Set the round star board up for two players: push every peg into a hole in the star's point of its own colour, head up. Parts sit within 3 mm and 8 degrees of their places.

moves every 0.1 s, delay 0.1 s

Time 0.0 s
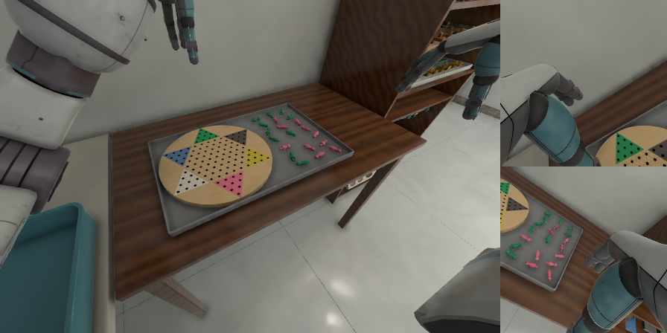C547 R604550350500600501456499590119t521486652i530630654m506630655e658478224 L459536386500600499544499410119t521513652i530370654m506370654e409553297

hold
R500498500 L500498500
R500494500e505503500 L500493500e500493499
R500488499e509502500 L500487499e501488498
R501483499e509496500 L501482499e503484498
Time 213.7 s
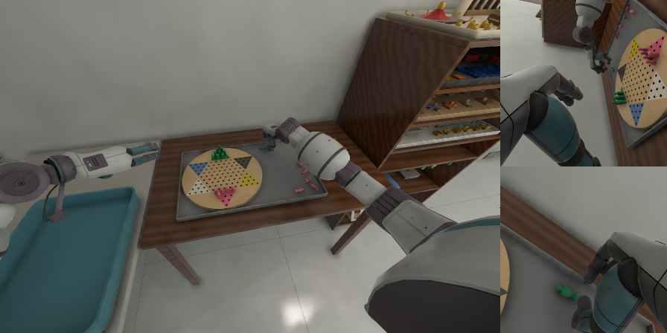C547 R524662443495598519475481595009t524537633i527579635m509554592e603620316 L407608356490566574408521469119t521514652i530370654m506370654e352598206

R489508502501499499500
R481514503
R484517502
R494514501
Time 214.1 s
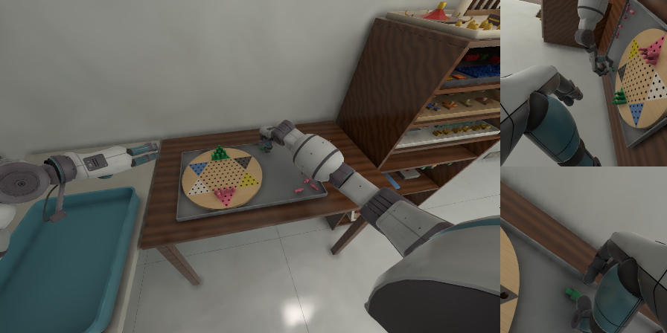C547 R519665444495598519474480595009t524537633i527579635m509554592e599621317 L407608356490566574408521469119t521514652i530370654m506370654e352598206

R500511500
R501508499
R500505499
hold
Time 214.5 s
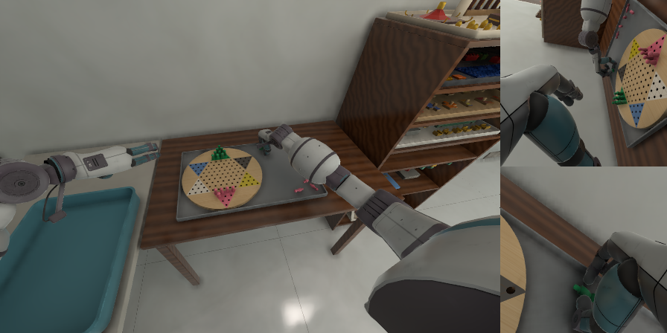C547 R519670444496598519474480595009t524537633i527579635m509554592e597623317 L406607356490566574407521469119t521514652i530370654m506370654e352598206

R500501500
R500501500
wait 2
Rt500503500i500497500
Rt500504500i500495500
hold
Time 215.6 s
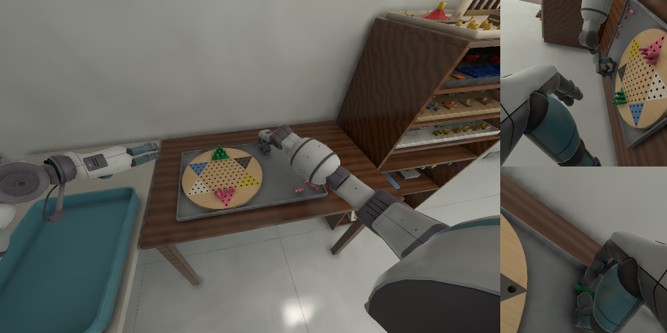C547 R519670444496598519474480595001t524542633i527573635m509554592e597623316 L407608356490566574408521469119t521514652i530370654m506370654e352598206

Rt500502498i500497498m500500499
Rt501506497i501493496m500500496
Rt501509496i502491495
R500495500m500500496
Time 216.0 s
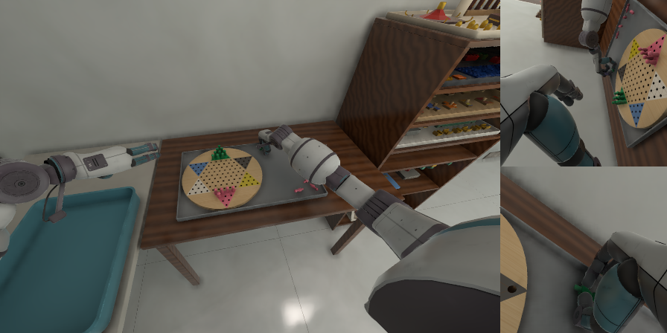C547 R519670444496598520474480595000t524542632i527571634m509554591e597623316 L407608356490566574408521469119t521514652i530370654m506370654e352598206

R500487500500499499500t501510496i502491496m500500496
R503482493497492499500m500500496
R507484480492481497500m500500496
R511492472489472496500t501509496m500500496
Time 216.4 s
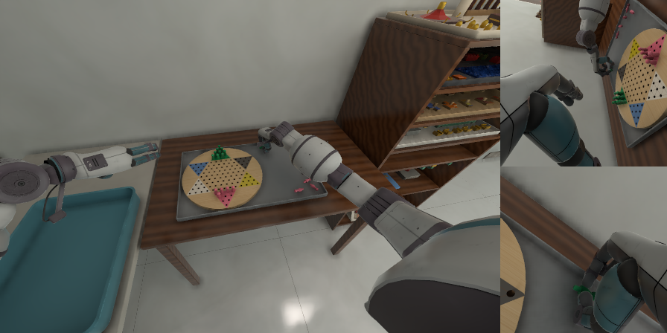C547 R519666443496598518470482594000t524543632i528571635m509554585e600621317 L407608356490566574408521469119t521514652i530370654m506370654e352598205

R511503470488468495500
R508513476490474496500m500500497
R504518488494486498500
R501516497m500501498
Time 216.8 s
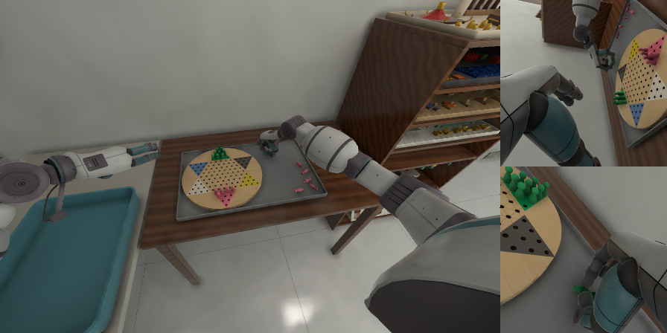C547 R523667431500600503435498576000t524543632i528571635m509554581e610610321 L406608356490566574407521469119t521514652i530370654m506370654e352598206

R500510500
R500504500
hold
hold
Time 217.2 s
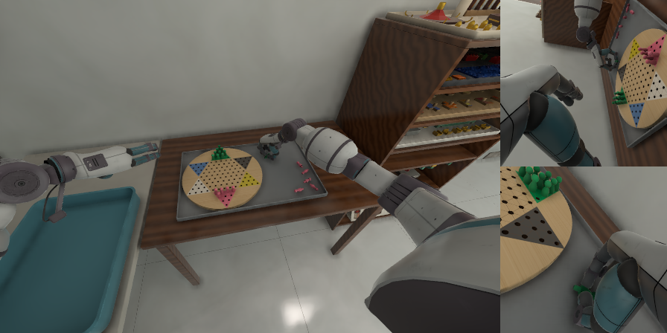C547 R523670430500600501432499573000t524543632i528571635m509555579e609610321 L407608356490566574408521469119t521514652i530370654m506370654e352598206

hold
Rt500505498i500495498
R500503500t500501500i500499500
Rt500499500i500501500
R501502500
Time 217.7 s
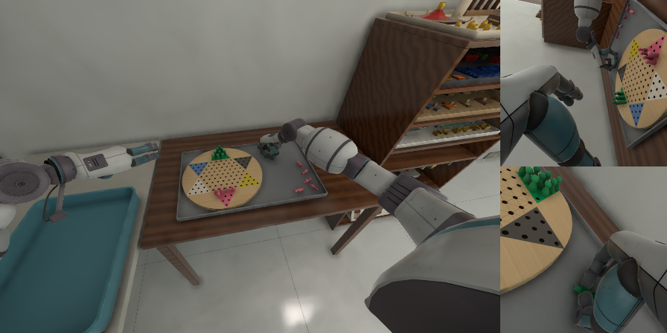C547 R523670430500600501432499573000t524543632i527571635m509555579e609610321 L407608356490566574408521469119t521514652i530370654m506370654e352598206

R502503501497499502500t500499500i500502500
R502503502494499506500t500498500
R504502504489498511500t500494501i499505500m500500501
R505500506484497515500t500494501i499507500m500499506
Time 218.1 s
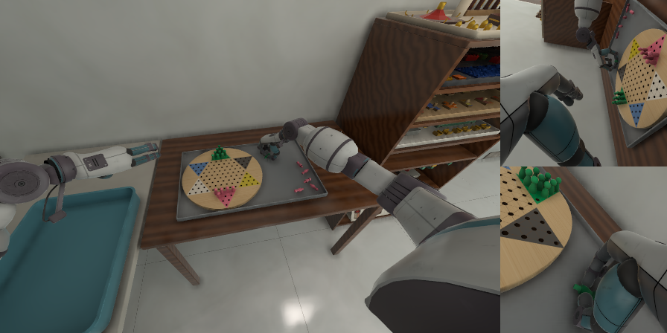C547 R523671430496600496431500572003t524541632i528573635m509555579e609610321 L407608356490566574408521469119t521514652i530370654m506370654e352598206

R506499507481496518500m500500507
R505501507480496519500t500499500i499503500m500500508
R505503507481496518500t500502500i499500500m500500507
R504504506483497516500t500502500m500500506
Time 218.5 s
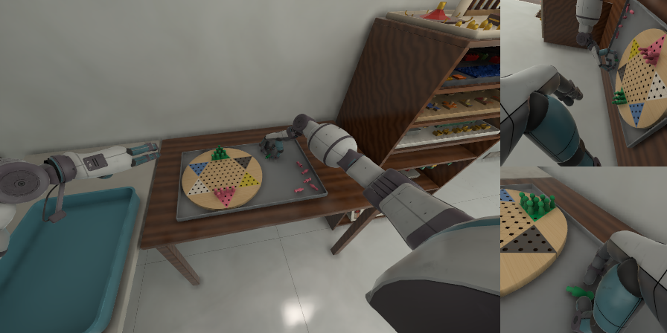C547 R525671431472592471427500568011t524536633i526580635m509555587e599611327 L407608356490566574408521469119t521514652i530370654m506370654e352598206

R502504504487498511500i500499500
R501504502492498506500
R501504500497499503500
R500504500
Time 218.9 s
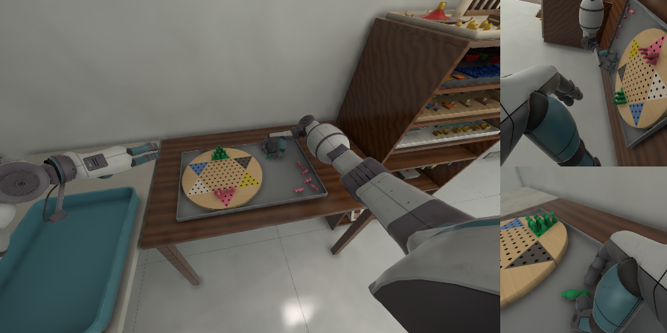C547 R525671432458577453425499566009t525537633i526579635m509554592e585608335 L407608356490566574408521468119t521514652i530370654m506370654e352598206

Rt498501501
hold
Rt497500501
hold
R500505500500499499500
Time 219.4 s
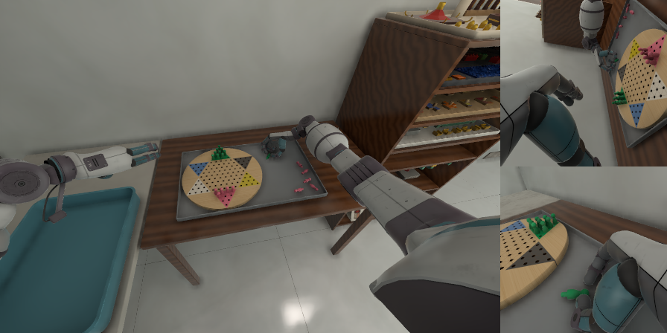C547 R525671433457577452425498566008t525538633i526579635m509555592e584608336 L407608356490566574408521469119t521514652i530370654m506370654e352598206

R501505500500495499500
R500504500500490499500t496500500
R500504501500488499500t496499501
R501503501500488499500
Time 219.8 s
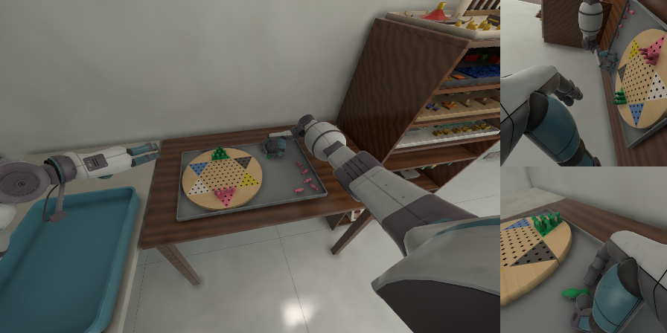C547 R525671433460577450421499562008t526539633i526579635m509555592e578604340 L406607356490566574408521469119t521514652i530370654m506370654e352598206

R501502500500491499500t495499501e447452532
R501503498500495499500t495498501e463465521
R501504497e490492504
Rt496498501e505507497
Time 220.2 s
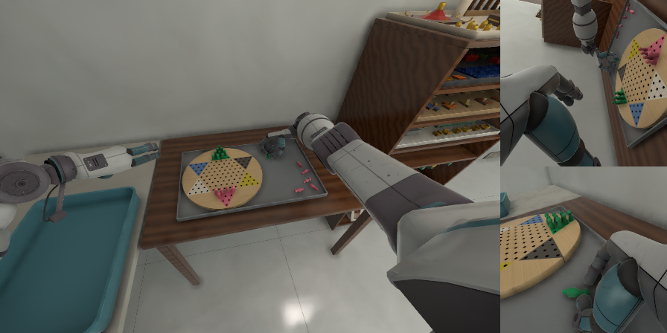C547 R525671432466576445414498550008t524538633i526579635m509555592e561588351 L407608356490566574408521469119t521514652i530370654m506370654e352598206

hold
Rt497496502
hold
Rt497495502
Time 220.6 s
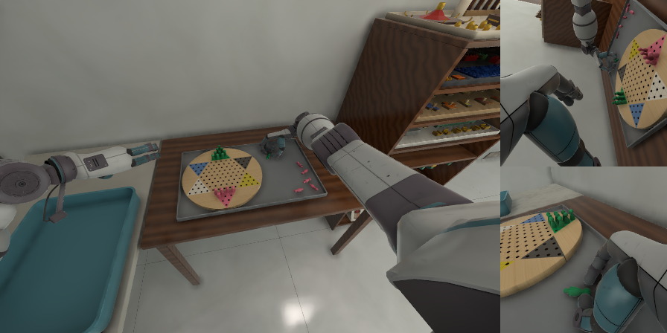C547 R525671432467577445413499549007t524540632i526579635m509555592e562590350 L406608356490566574408521469119t521514652i530370654m506370654e352598206

hold
Rt497495502
Rt497495503
Rt498494503
hold
Rt498494503
hold
R503505499t500501501i501496500
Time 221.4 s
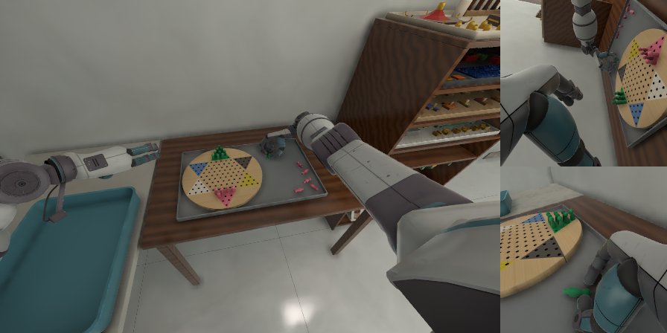C547 R525671432468577445413499549009t524538633i526579635m509555592e562590350 L407608356490566574408521469119t521514652i530370654m506370654e352598206

R504505499t500502500
R504505499t500502500i500495500
Rt499502501i500495501
Rt499502501
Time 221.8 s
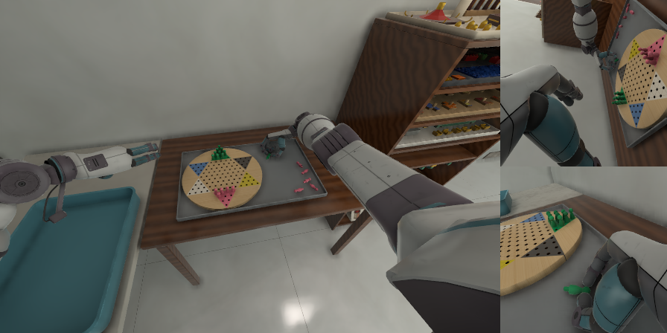C547 R526672432468577445413499549003t525541632i527574635m509555592e562590350 L406608356490566574408521469119t521514652i530370654m506370654e352598206

Rt499502501i501495500
Rt499500499i500498498
Rt499504498i501495496m500500497
Rt500508496i502492495m500499496
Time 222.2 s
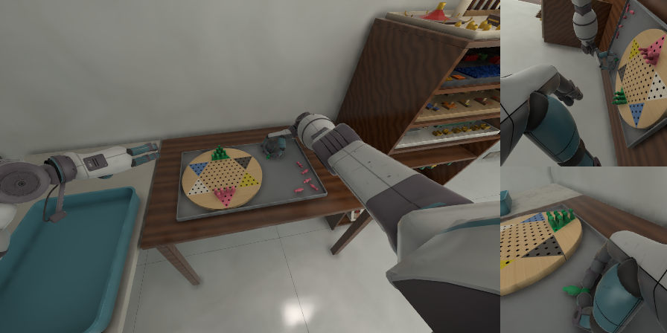C547 R526672432467577445413499549001t525541632i527571635m509555592e562590350 L406608356490566574408521469119t521514652i530370654m506370654e352598206

Rt500509497i502492496
Rt500509497i501491497m500500496
Rt500509497m500500496
R500500501t500509497i501491496m500500496e510510495
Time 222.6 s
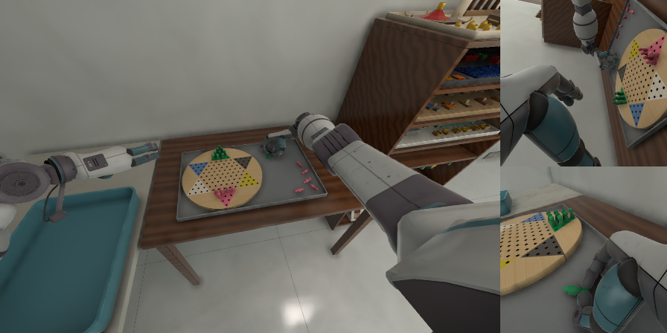C547 R526672432467577445413499549000t525542632i527570635m509554587e562590350 L406608356490566574408521469119t521514652i530370654m506370654e352598206

R499495500t500510497m500500496e523519488
R500480500501499499500t501508497i502492496m500500496e536523484
R500463500t501509496i502491495m500500496e540517484
R495454498505497502500m500501497e536512486
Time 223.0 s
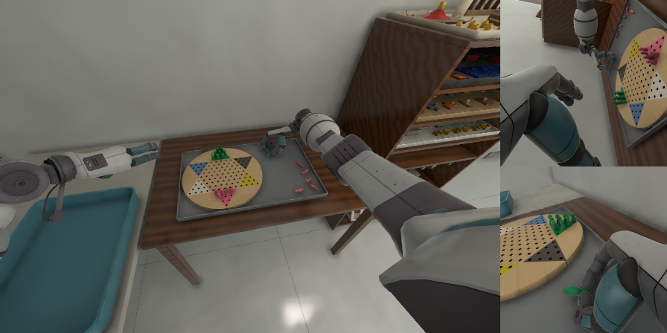C547 R526665431469577445412499548000t524543633i528570635m509554582e571596345 L407608356490566574407521469119t521514652i530370654m506370654e352598205

R484451496515489506500t502511496i502490495m500501498
R473459494525482508500m500501498
R463476492531478509500
R456491491534477510500
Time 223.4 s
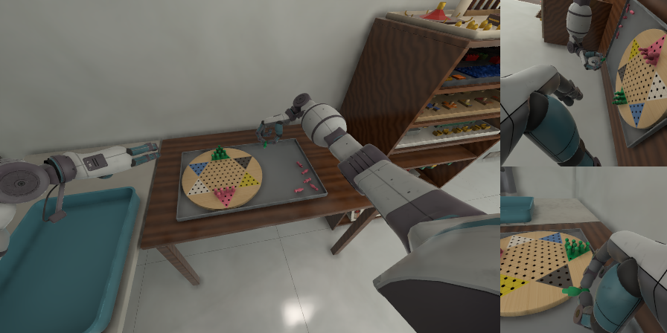C547 R517647431472588462406482528000t524544633i529570636m509555579e583601340 L406608356490566574407521469119t521514652i530370654m506370654e352598206

R453497491535476510500
R453499491535477510500
R453499490535477509500e492516491
R453500489536478509500e492516491
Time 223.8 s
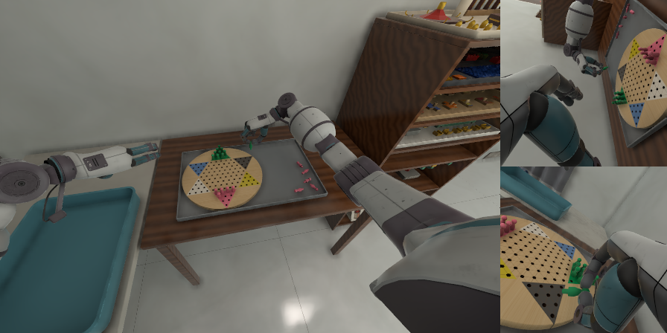C547 R500646429468595496406468486000t524544633i529570636m509555578e581608336 L407608356490566574407521469119t521514652i530370654m506370654e352598206

R454500489536478509500e491516490
R458502490536478509500
R464504491536479508500
R473506493532482507500
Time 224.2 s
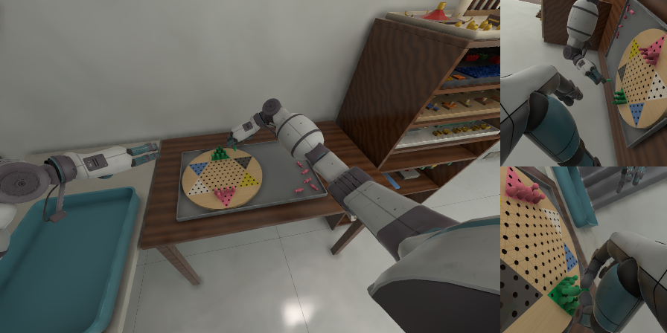C547 R478646426450579535425481437000t524544633i529570636m509555578e577615332 L407608356490566574408521469119t521514652i530370654m506370654e352598206

R484510496522488505500
R494510498512494503500
R499507500505498501500t503509496i500490495m500501500
R500503500t503506497i499493497
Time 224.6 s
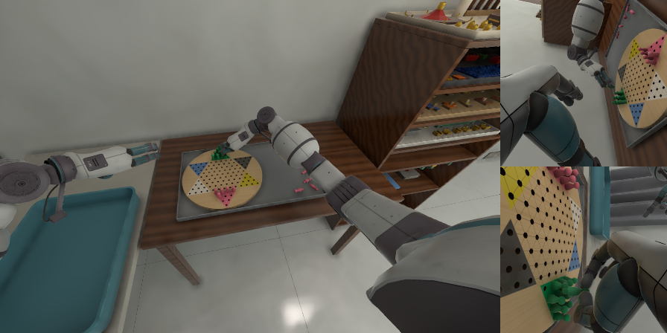C547 R471649425440564548437497423000t524544633i529570636m509555578e576621328 L407608356490566574408521469119t521514652i530370654m506370654e352598206

Rt502504498i499495498
hold
hold
R499507500502500500500
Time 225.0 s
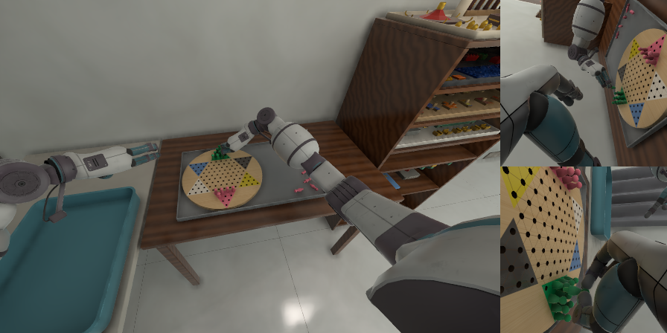C547 R471649425440564548437498423000t526543633i527570636m509556578e576621328 L407608356490566574408521469119t521514652i530370654m506370654e352598206

R498513501503500500500
R498517500502500500500
R499514500
R500511500
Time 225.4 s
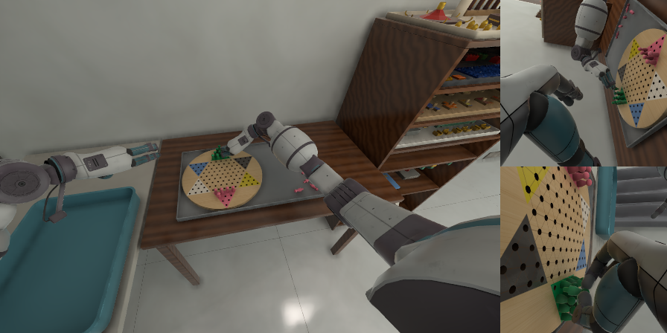C547 R470654425439562549437500423000t526543633i527570636m509556578e575622326 L407608356490566574408521469119t521514652i530370654m506370654e352598206

R501506500
hold
hold
hold
hold
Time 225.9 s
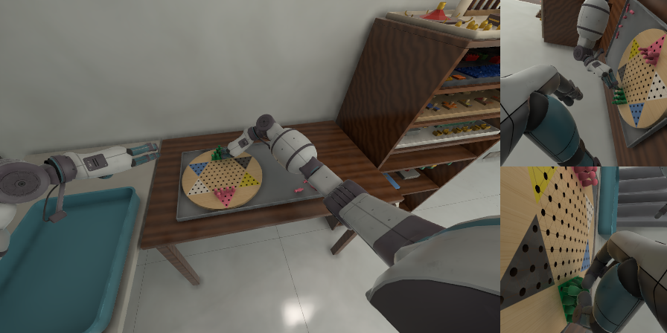C547 R471657425440562550437500423000t526543633i527570636m509556578e574623326 L407608356490566574408521469119t521514652i530370654m506370654e352598206

R501501500
R501502500
R500503500
hold
R500502500
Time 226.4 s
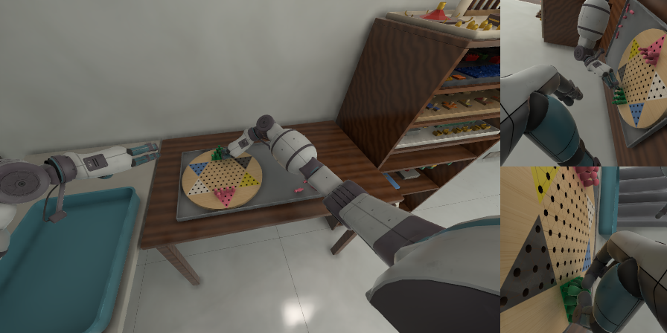C547 R471658425440562550437500423000t526543633i527570636m509556578e574623326 L406608356490566574408521469119t521514652i530370654m506370654e352598206

hold
R500501500
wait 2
R500501500
R500503500
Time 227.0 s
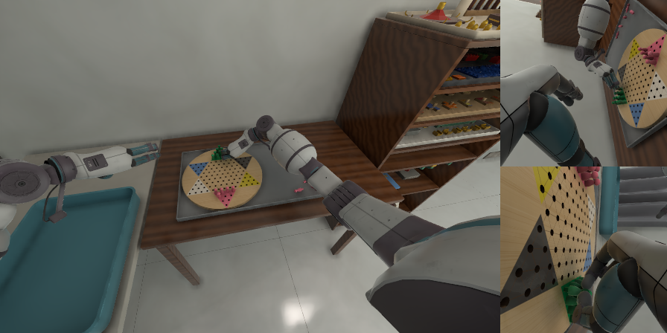C547 R471658425440562550437500423000t526543633i527570636m509556578e574624325 L407608356490566574408521469119t521514652i530370654m506370654e352598206

R500505500
R500505500
R500504500
hold
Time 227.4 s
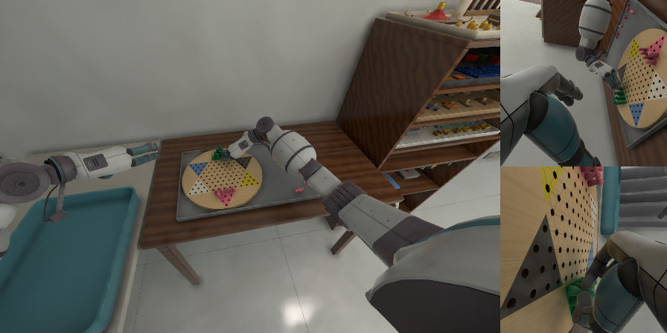C547 R471660425440562550437500423000t526543633i527570636m509556578e574624325 L407608356490566574408521469119t521514652i530370654m506370654e352598206

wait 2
Rt500502499i500498499
Rt501500500i500499500
R500501501t500499500i500501500
hold
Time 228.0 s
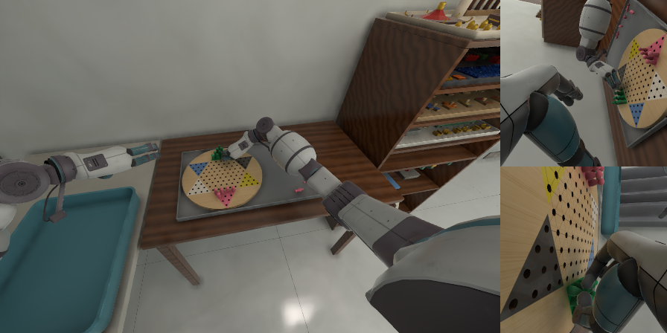C547 R471660425440562550437500423000t526543633i527570636m509556578e573624325 L407608356490566574408521469119t521514652i530370654m506370654e352598206

Rt500499500i500502500
Rt500498500
Rt500495500i499505500m500500501
Rt499494500i499508499m500499506
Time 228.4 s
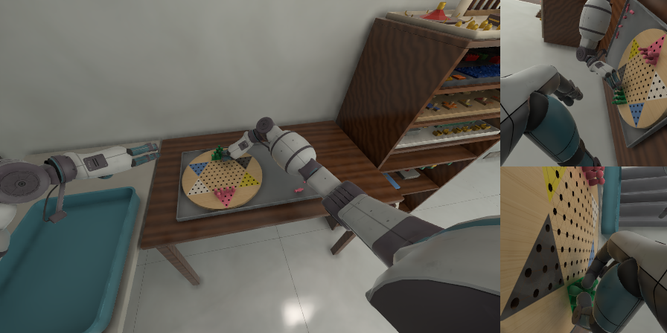C547 R471660425440562550437500423003t526541633i527572637m509556578e573624325 L407608356490566574408521469119t521514652i530370654m506370654e352598206

Rt499496500i499506499m500500507
Rt499500500m500500507
Rm499500507
Rm499499506
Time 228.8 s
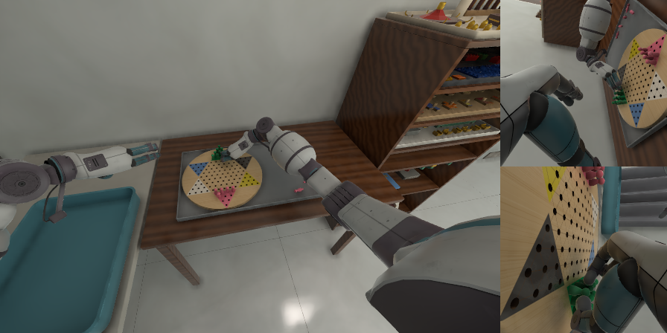C547 R471660425440562550437500423011t525536633i526579636m509556585e573624325 L407608356490566574408521469119t521514652i530370654m506370654e352598206

Rm500499505
R500499499m500500502
R500498499m500500502
R500498500
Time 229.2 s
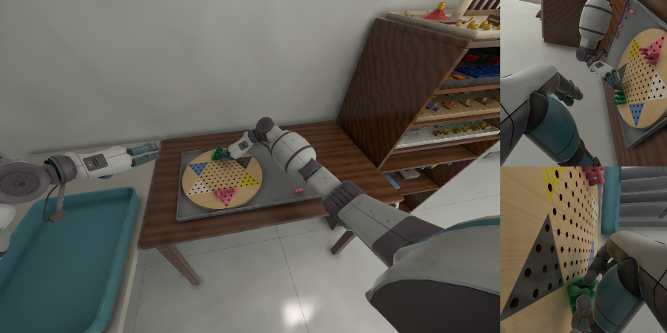C547 R471660425440562550437500423009t525537633i526579636m509555592e573624325 L407608356490566574408521469119t521514652i530370654m506370654e352598206

R502495499
R507488495500501500500
R516484491498510499500
R525485487494525498500
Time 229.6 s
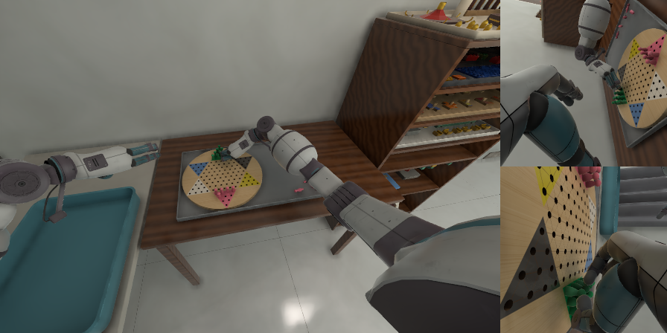C547 R471659424440562550436500423009t525537633i526579636m508555593e576624324 L407608356490566574408521469119t521514652i530370654m506370654e352598205

R531489483492535499500e542522459
R535492482492538501500e535525453
R538496481492538502500e529523452
R541498481492538503500e522524451
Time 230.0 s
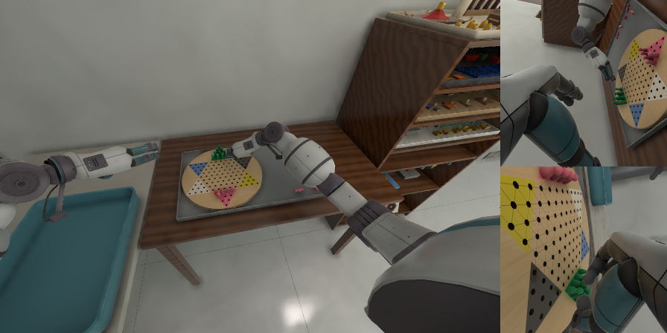C547 R483653419463569563412496453009t525538633i526579636m508555593e592631310 L406608356490566574407521469119t521514652i530370654m506370654e352598206

R544500479492539503500e507530446
R547501477492542504500e488537439
R550500477493545505500e471539436
R553502475493546505500e466535440
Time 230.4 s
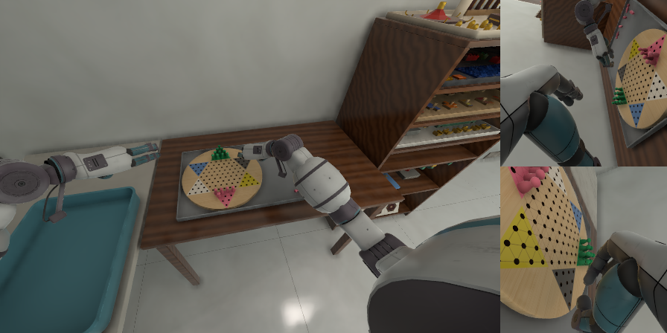C547 R505652409501577563402488516009t525538633i526579636m508555593e595643287 L406608356490566574407521469119t521514652i530370654m506370654e352598205

R553501475494546506500
R554501475495546507500
R554503473496546507500e464517461
R554503472496546507500e484508474
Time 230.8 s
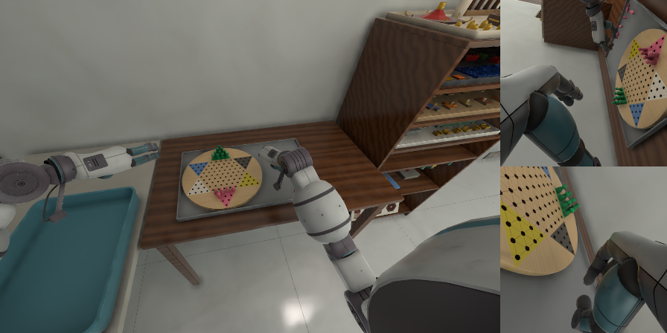C547 R530653398528585545435482574009t525538633i526579636m508555593e579656264 L407608356490566574407521469119t521514652i530370654m506370654e352598206

R555501473498546507500e501501486
R554501474499546507500e505499492
R551503475500546507500e502500497
R545504477501546507500e498500503
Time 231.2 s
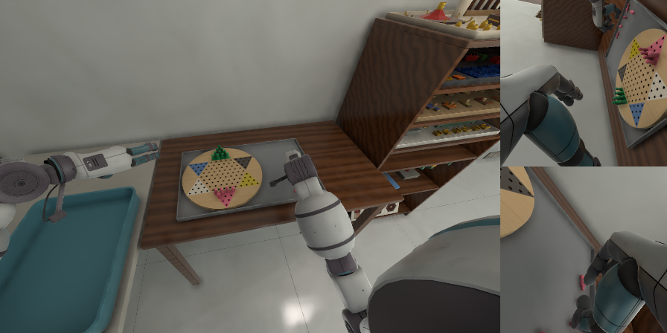C547 R553653385537591520497480598009t525538633i526579636m508555593e577658255 L406608356490566574407521469119t521514652i530370654m506370654e352598206

R538506480502545507500e494500509
R531509484503545506500e484502513
R522514488502538505500e475504511
R511518494501524502500
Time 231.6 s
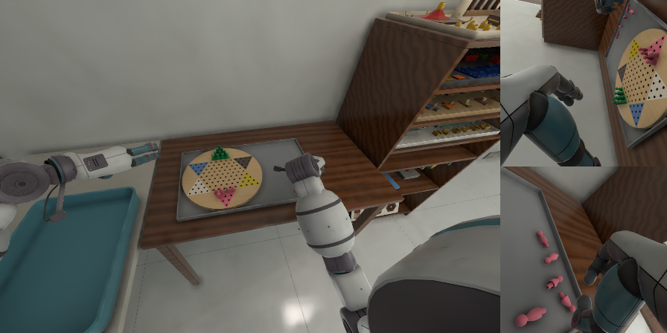C547 R569655376532595503553480582009t525538633i526579636m508555593e575658257 L406608356490566574408521469119t521514652i530370654m506370654e352598206

R503517498500511500500
R500511499499504499500
hold
hold
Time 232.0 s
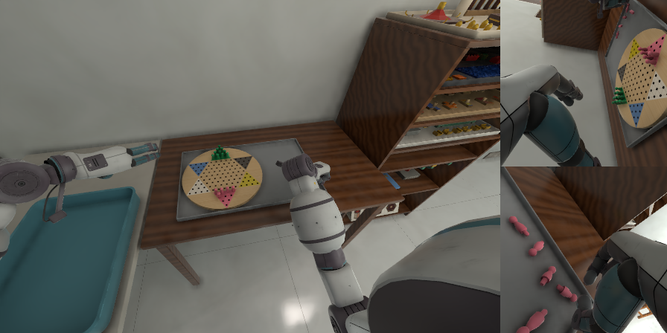C547 R574661373528596496577480561009t525538633i526579636m508555593e568659257 L407608356490566574408521469119t521514652i530370654m506370654e352598206

hold
R498508507500499500500
R497515513
R498516510
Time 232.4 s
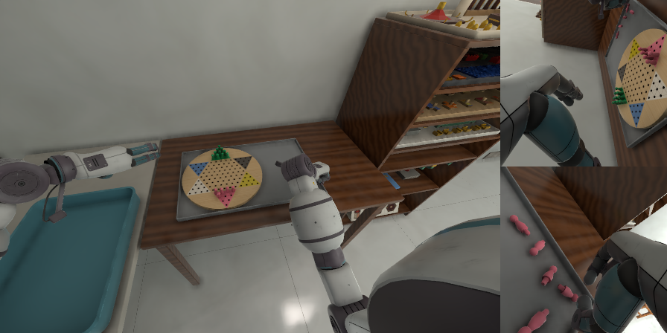C547 R573662374528596496576480561009t525538633i526579636m508555593e568659258 L407608356490566574408521469119t521514652i530370654m506370654e352598206

R499514504
R500511500500499500500
R500507499
R500504500
